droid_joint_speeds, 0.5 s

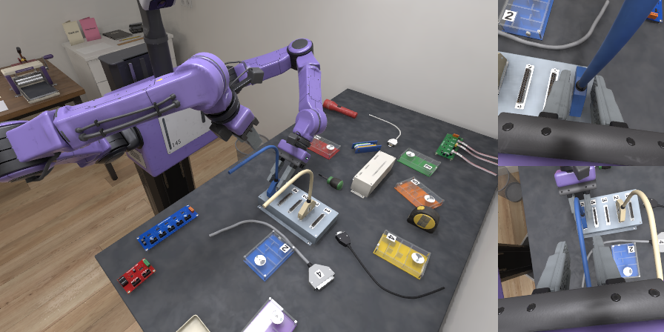R joints 136 43 76 100 116 89 -56, 437 -53 310, 3 53 -85, 100 -6 0, 32. L joints 120 53 56 115 130 50 -74, 446 62 87, -5 -72 -70, -100 6 0, 29. Torso joints 619. Base. Camera 768 -433 681, -49 56 -67, 76 65 -1

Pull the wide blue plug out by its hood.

[0.00, 0.00, 0.00, 0.00, 0.00, 0.00, 0.00, 0.66, -0.01, -0.01, 0.01, -0.02, 0.01, 0.02, -0.03, 0.97, 0.000, 0.000, 0.000, 0.000]
